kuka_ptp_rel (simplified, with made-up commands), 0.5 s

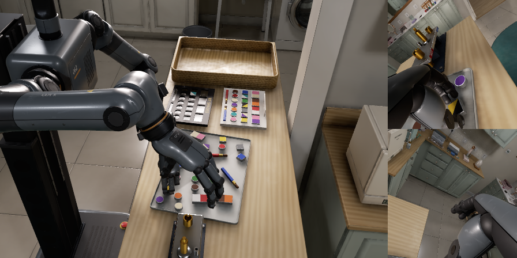R joints 40 123 -34 92 -71 63 -163, 503 -486 451, 0 0 -100, 94 -35 0, 96, tips 17 -13 122, 29 106 123, 6 107 125, -18 107 121. L joints 35 29 -73 111 35 -50 10, 397 -118 25, 1 -5 -100, -27 96 -5, 30, tips 17 -24 123, 26 -71 125, 6 -70 124, -13 -40 66. Torso joints 695. Base. Camera 534 -1025 1033, -4 77 -63, 100 7 2

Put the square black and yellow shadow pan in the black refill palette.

R: PTP_REL {A1 -0.07, A2 -0.16, A3 0.16, A4 -0.10, A5 -0.13, A6 0.11, A7 0.03}
L: PTP_REL {A1 -0.14, A2 -0.11, A3 -0.17, A4 -0.53, A5 -0.07, A6 0.46, A7 -0.21}
L: GRIP(10.1)
L: SET_thumb({thumb_x 0.5, thumb_y -6.8, thumb_z -1.4})
L: SET_index({index_x -0.4, index_y 6.8, index_z 0.0})
L: SET_middle({middle_x 0.0, middle_y 4.2, middle_z -0.5})
L: SET_ring({ring_x 0.0, ring_y 0.0, ring_z -2.3})
